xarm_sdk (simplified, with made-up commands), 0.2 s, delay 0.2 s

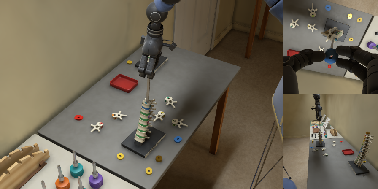R 686 -75 363, 7 -3 -100, 27 96 -1, 22, tips 0 -23 159, 15 20 160, -15 23 160. Base. Camera 597 1093 1183, 8 -78 -62, -99 -11 0
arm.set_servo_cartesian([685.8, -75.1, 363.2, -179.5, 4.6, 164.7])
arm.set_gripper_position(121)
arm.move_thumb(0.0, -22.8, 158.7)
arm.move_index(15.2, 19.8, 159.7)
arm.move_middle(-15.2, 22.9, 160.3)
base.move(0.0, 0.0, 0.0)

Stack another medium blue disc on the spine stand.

arm.set_servo_cartesian([685.8, -75.1, 343.7, -180.2, 5.0, 164.6])
arm.set_gripper_position(40)
arm.move_thumb(0.0, -18.7, 156.7)
arm.move_index(15.2, 18.8, 159.5)
arm.move_middle(-15.2, 16.7, 157.7)
